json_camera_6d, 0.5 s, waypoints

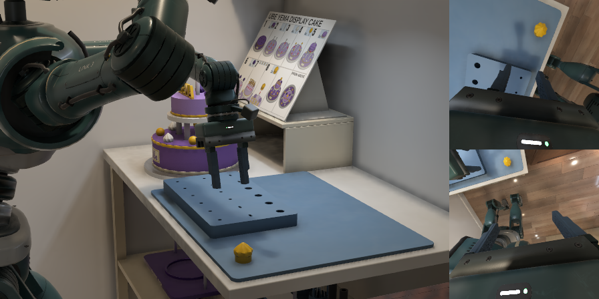R -101 -117 1161, 1 97 25, 36 23 -90, 110. L 12 62 1426, 12 99 5, -90 13 -43, 52. Base. Camera 557, -1 -97 -26
{"right": {"position": [-0.101, -0.117, 1.161], "rotation": [0.933, -0.099, 0.345, 0.359, 0.235, -0.903], "gripper": 0.110}, "left": {"position": [0.012, 0.062, 1.426], "rotation": [0.431, -0.002, -0.902, -0.895, 0.127, -0.428], "gripper": 0.052}, "base": [0.000, 0.000, 0.000]}

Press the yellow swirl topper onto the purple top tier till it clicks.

{"right": {"position": [-0.100, -0.117, 1.161], "rotation": [0.933, -0.099, 0.345, 0.359, 0.235, -0.903], "gripper": 0.110}, "left": {"position": [0.037, 0.150, 1.338], "rotation": [0.436, -0.031, -0.900, -0.890, 0.132, -0.436], "gripper": 0.052}, "base": [0.000, 0.000, 0.000]}
